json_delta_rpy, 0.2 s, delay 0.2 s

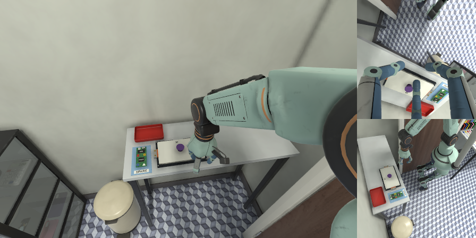R 395 165 930, -1 0 -100, -23 97 0, 47, tips 0 -36 146, 25 15 145, -25 15 145. Base. Camera 59 216 1459, 73 6 -68, 8 -100 0

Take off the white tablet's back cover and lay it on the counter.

{"arm": {"grip": 0.42}}
